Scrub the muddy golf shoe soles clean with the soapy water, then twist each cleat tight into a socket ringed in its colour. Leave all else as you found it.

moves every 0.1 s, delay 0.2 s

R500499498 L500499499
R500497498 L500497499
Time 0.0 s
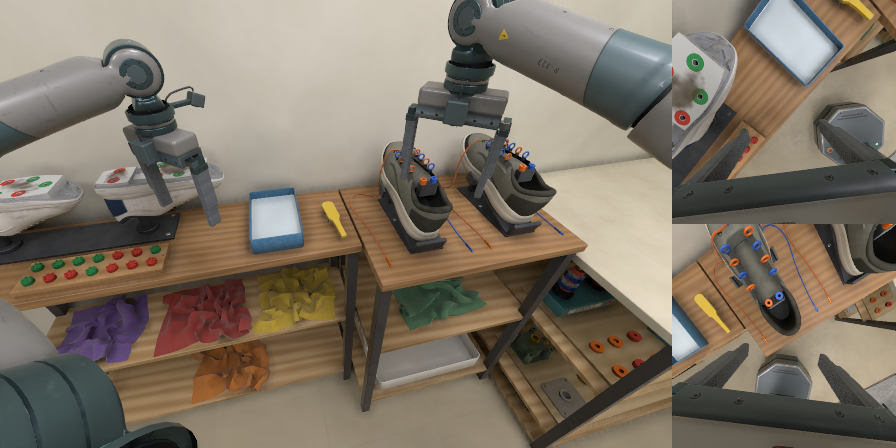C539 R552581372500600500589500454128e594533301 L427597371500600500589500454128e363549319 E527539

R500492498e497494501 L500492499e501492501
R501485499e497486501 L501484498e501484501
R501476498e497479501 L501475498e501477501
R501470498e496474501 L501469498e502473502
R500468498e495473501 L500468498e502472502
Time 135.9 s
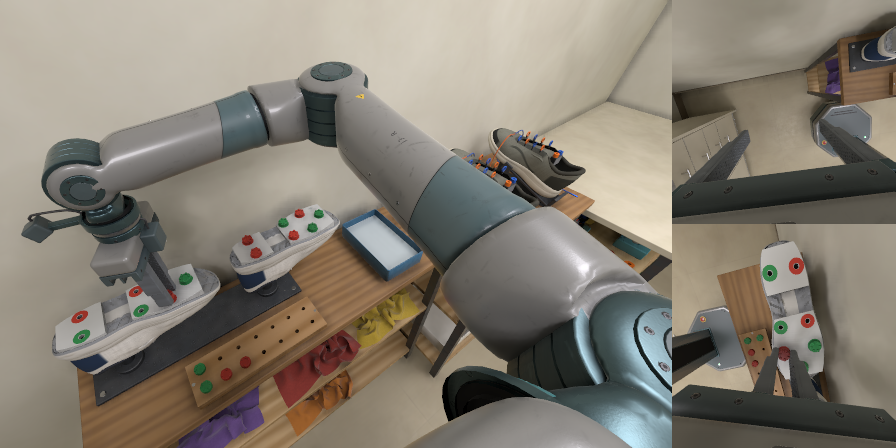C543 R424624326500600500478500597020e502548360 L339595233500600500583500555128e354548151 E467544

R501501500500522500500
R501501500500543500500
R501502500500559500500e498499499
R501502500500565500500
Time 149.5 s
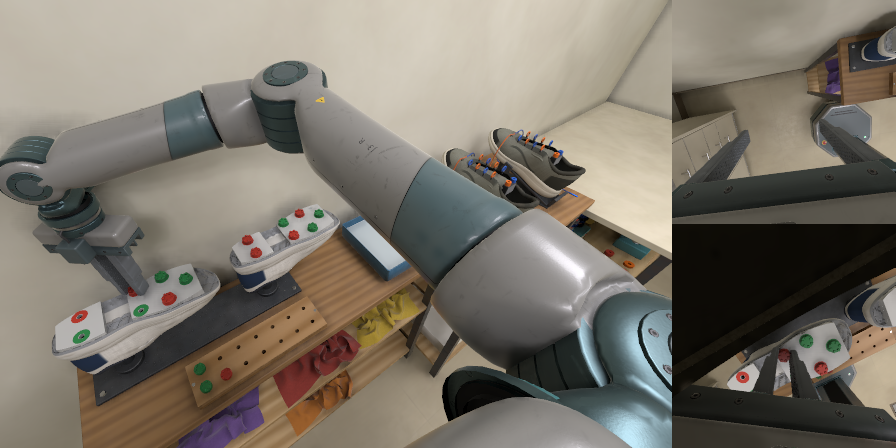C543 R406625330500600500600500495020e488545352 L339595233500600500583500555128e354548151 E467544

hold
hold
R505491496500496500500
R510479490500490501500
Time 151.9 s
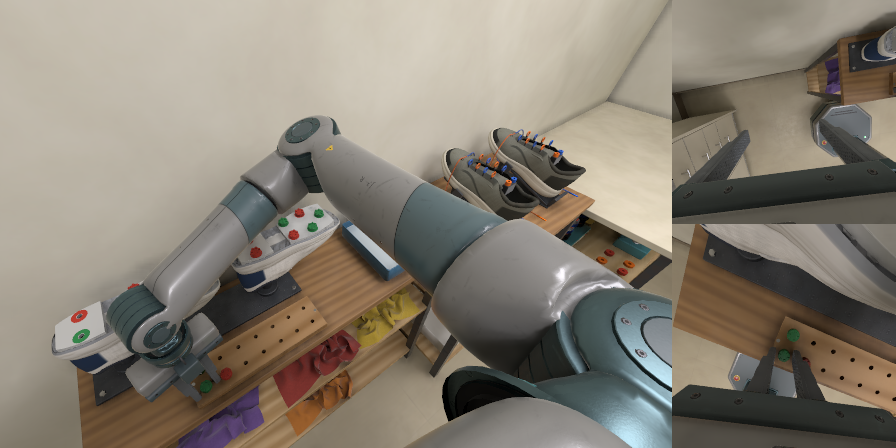C543 R438663300500600500564500577030e495566356 L339595233500600500583500555128e354548152 E467544

hold
hold
hold
hold
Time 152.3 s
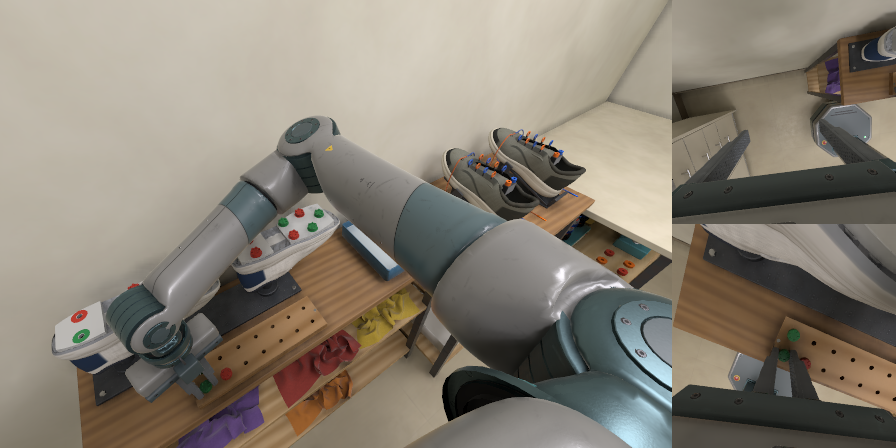C543 R438663300500600500564500577020e494566356 L339595233500600500583500555128e354548152 E467544

R501488500
R501472500
R497454502500495501500
R492442505500486500500
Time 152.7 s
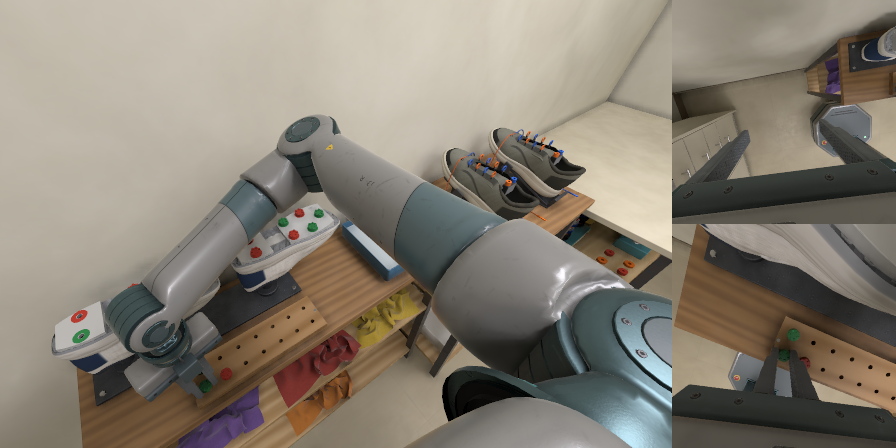C543 R438660300500600500564500577020e495564356 L339595233500600500583500555128e354548152 E467544

R485433509500476500500
R480428512500467499500e498452497
R476428515500463500500e498454495
R474432518500461500500e498460494
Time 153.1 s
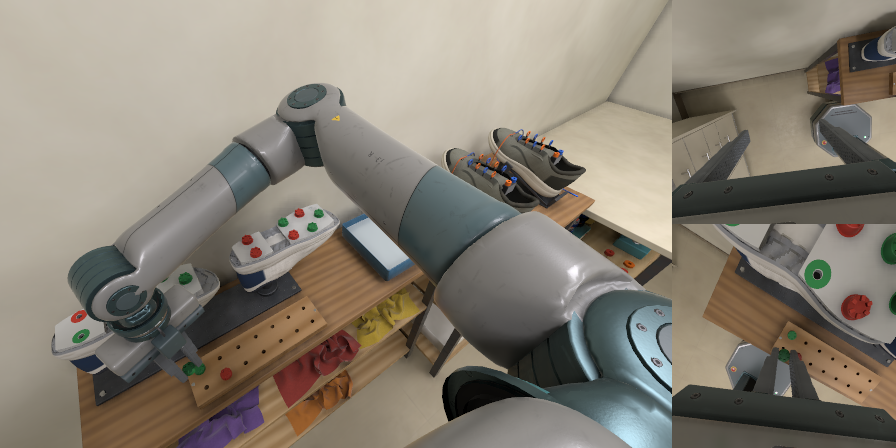C543 R434642302500600500550500587020e495554357 L339595233500600500583500555128e354548152 E467544

R467445527500460500500e495474493
R458461539500460500500e490489492
R458484541500466500500e487502492
R467505533500476501500e487514494
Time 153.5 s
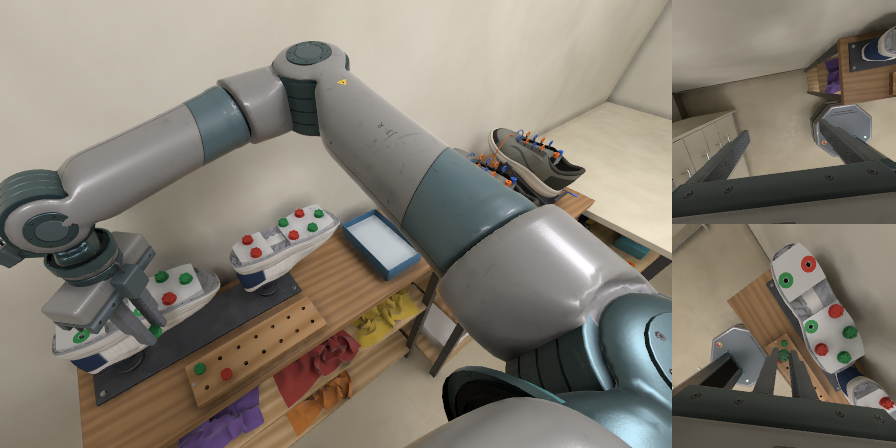C543 R422619311501600500500500600020e494540355 L339595233500600500583500555128e354548152 E467544

R481515520501486501500
R493512509501493501500
R499505503
hold
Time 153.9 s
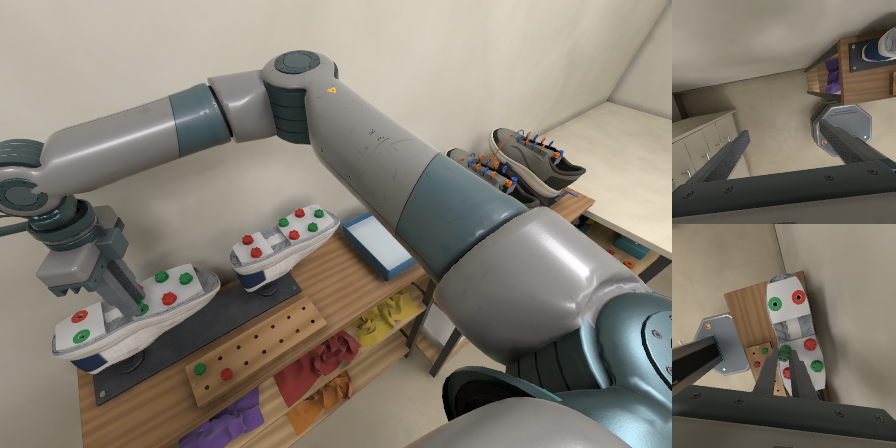C543 R414621319501600499479501598020e492543353 L340595233500600500583500555128e354548151 E467544

hold
hold
hold
hold
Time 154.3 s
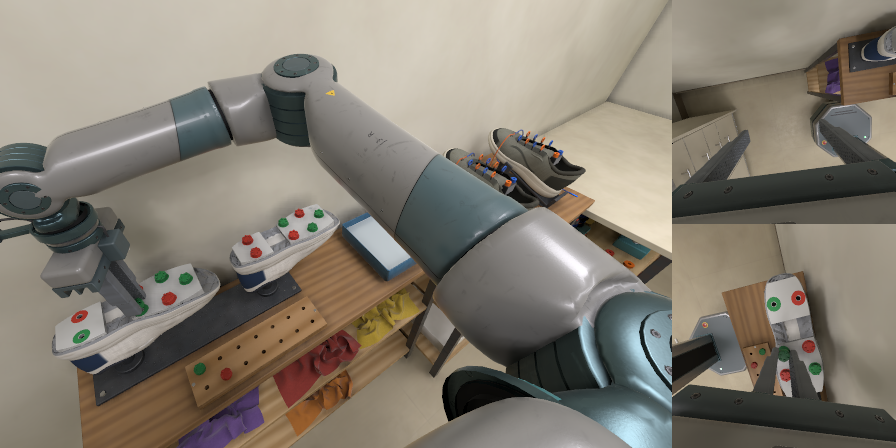C543 R413622320500600500477500597020e491544353 L339595233500600500583500555128e354548151 E467544

R502502499
R502504499
R502506500
R502505500
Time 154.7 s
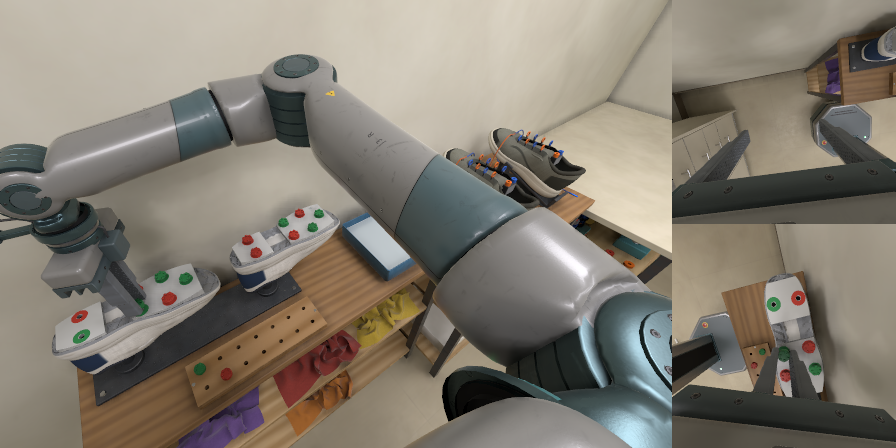C543 R413623320500600500477500597020e491544354 L339595233500600500583500555128e354548151 E467544

R501504500
R501503500500504500500
R501502500501522500500
R501501500501543500500e498497498
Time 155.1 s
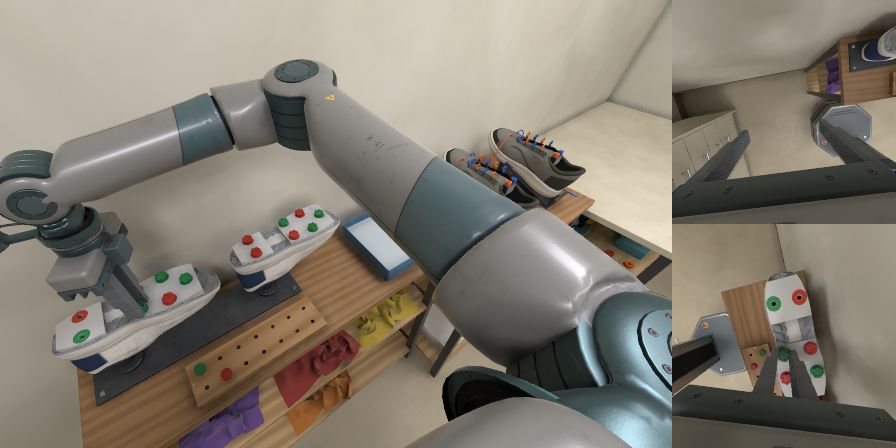C543 R413624320500600500478501598020e491545354 L339595233500600500583500555128e354548151 E467544

R501501500501559500500
R501501500500565500500e497493497
R501501500500567500500
R501501500500568500500
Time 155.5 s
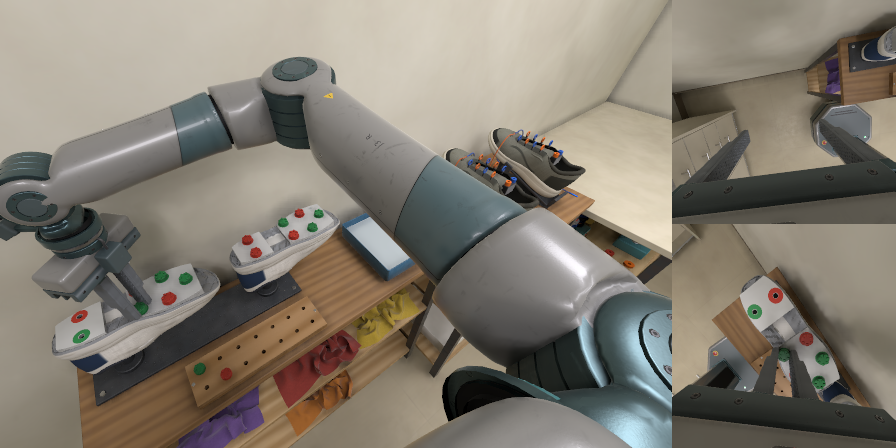C543 R413625320500600500535500594020e491544353 L339595233500600500583500555128e354548152 E467544

R501501500500568500500
R501500500500568500500e497493497
R501500500500568500500
R501500500500568500500
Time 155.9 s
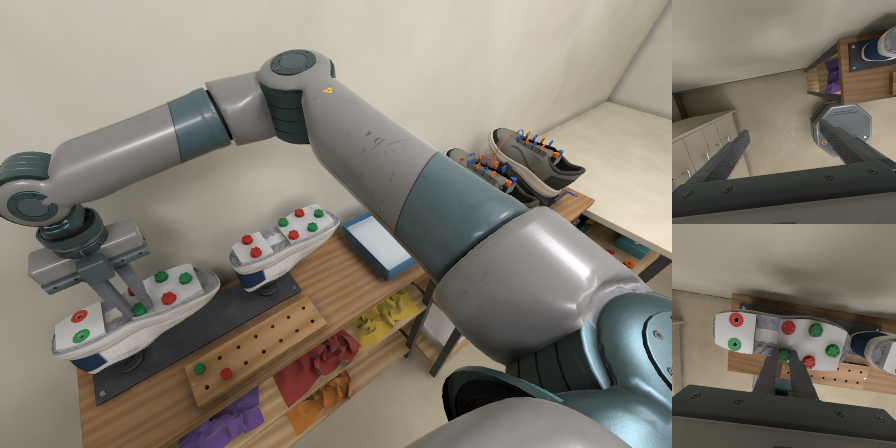C543 R413625320500600500591500542020e490542353 L339595233500600500583500555128e354548152 E467544

R501500500500568500500e496493496
R501500500500565500500
R501500500500547500500
hold
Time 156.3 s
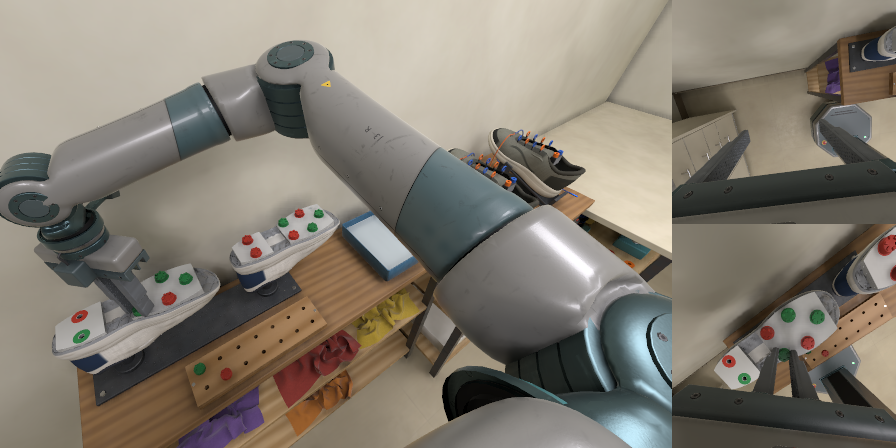C543 R413625320500600500597500474020e490540352 L339595233500600500583500555128e354548152 E467544

hold
hold
hold
hold
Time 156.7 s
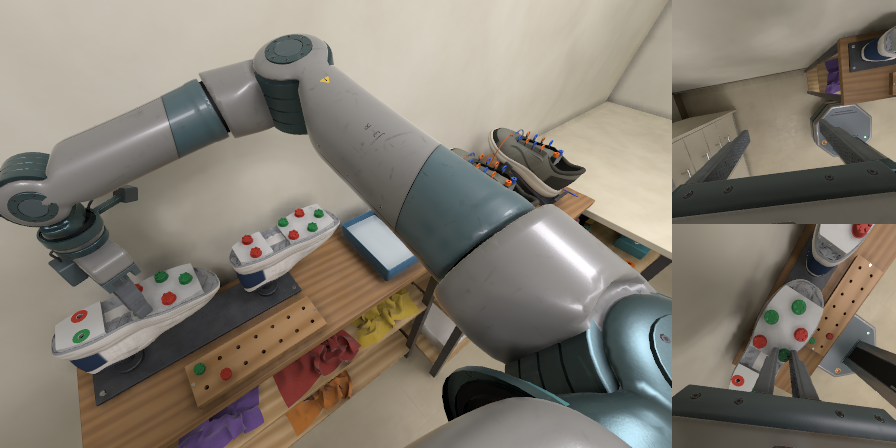C543 R413625320500600500584500446020e490538352 L339595233500600500583500555128e354548152 E467544

R501500500500501500510
hold
hold
hold
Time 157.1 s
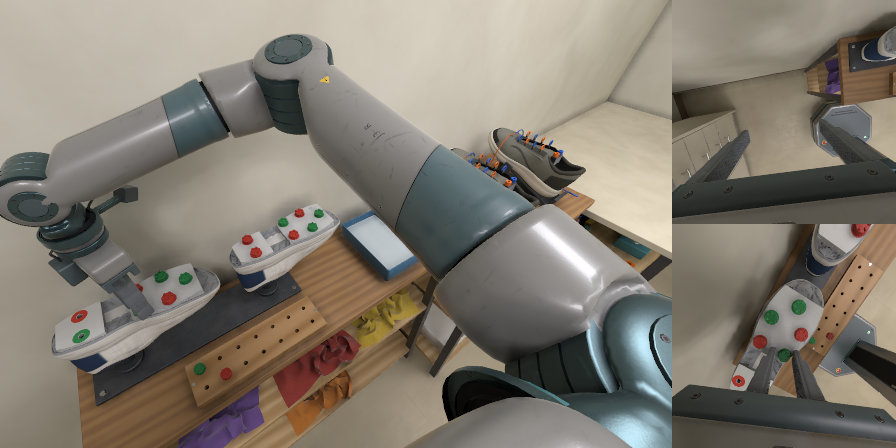C543 R413625320500600500584499445030e490538352 L339595233500600500583500555128e354548152 E467544

R504492498500494501500
R507479496500486501500
R517475489500475500500e508485502
R531482479500467500500
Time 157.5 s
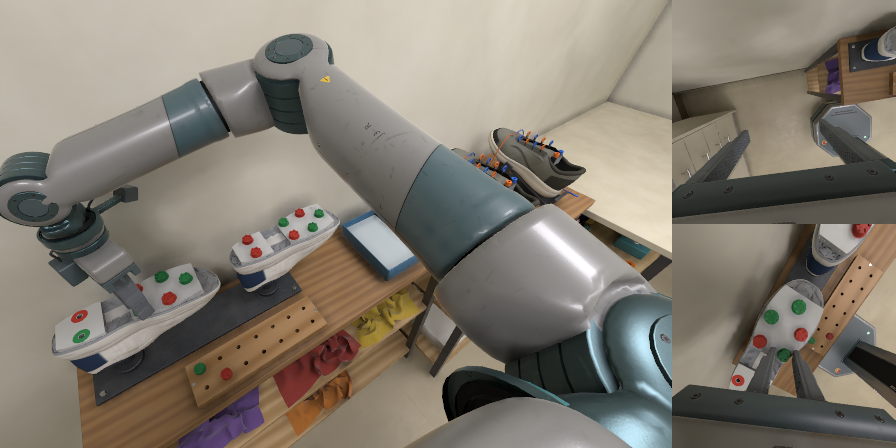C543 R414623320500600500587500450030e491537352 L340595233500600500583500555128e354548151 E467544

R542497473501462500500
R546511472500460500500
R543523477500459500500
R537534484500459499500
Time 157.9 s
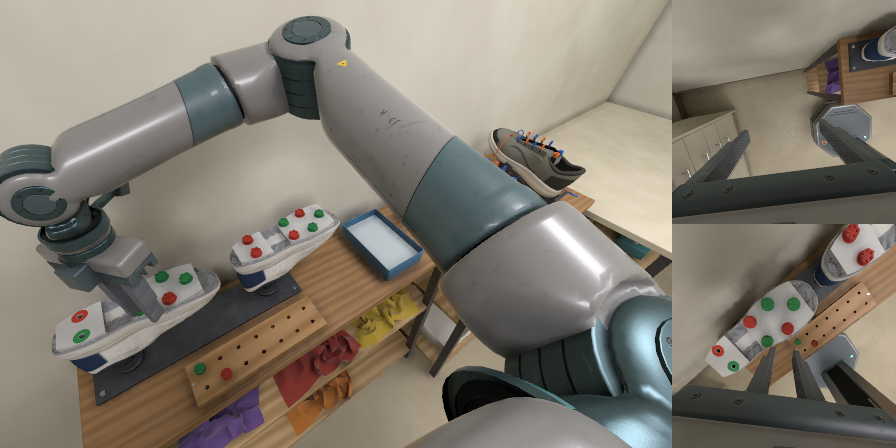C543 R423619313500600500599501483030e495534354 L340595233500600500583500555128e354548152 E467544

R533543490500459499500e509526510
R530548492500459499500
R529550494500459500500
R529551494499459500500
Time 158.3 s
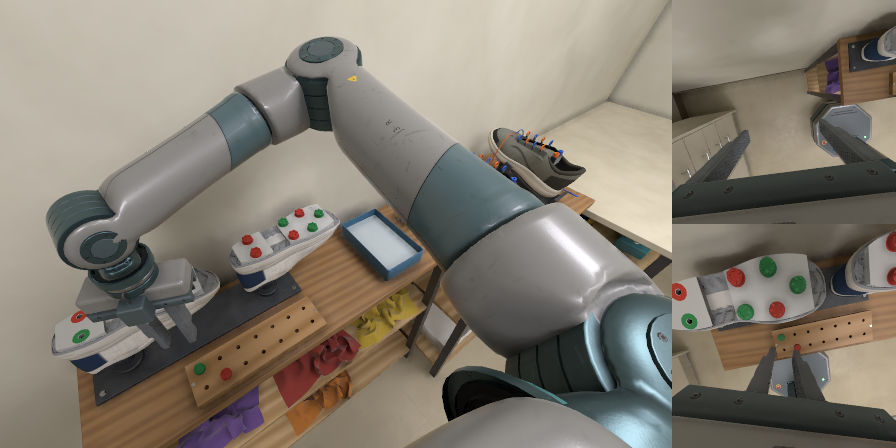C543 R436631308500600501595500531030e500540358 L339595233500600500583500555128e354548152 E467544

R526550495500465500500
R520549496500474500500
R513545497500484500500e498529499 Le499499502
R507541498
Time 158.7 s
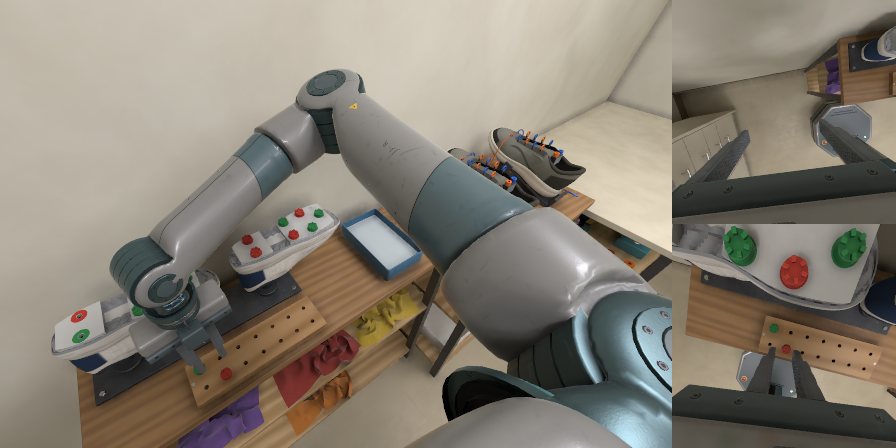C543 R445651306500600500569500572030e503554361 L339595233500600500583500555128e354548151 E467544

R503531499
R502518500
hold
hold
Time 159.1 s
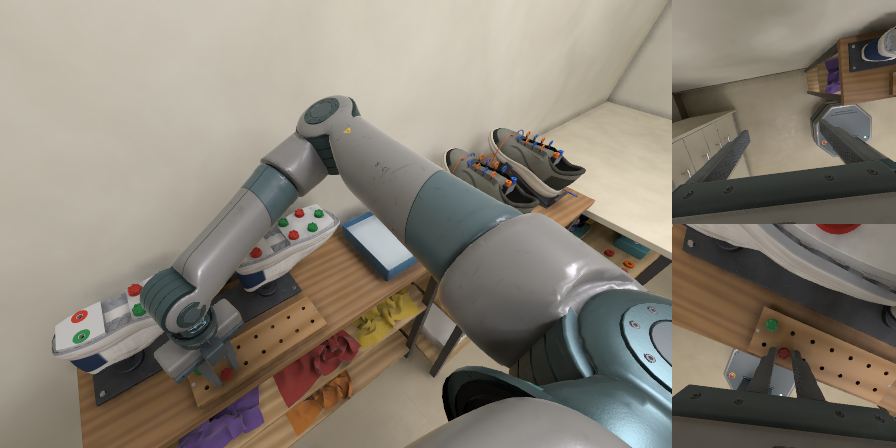C543 R447663305500600500564500577030e502562361 L339595233500600500583500555128e354548152 E467544

hold
hold
R501499499500500500469
hold
